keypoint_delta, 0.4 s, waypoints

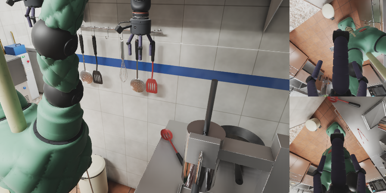R -19 240 827, -2 100 -3, 87 0 -49, 88. L -480 150 964, 1 100 0, 93 -1 -36, 102. Camera 762, 0 47 89, 100 0 0

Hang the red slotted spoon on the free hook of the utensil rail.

R572610476511501503487499488 L411500529498500502498499501
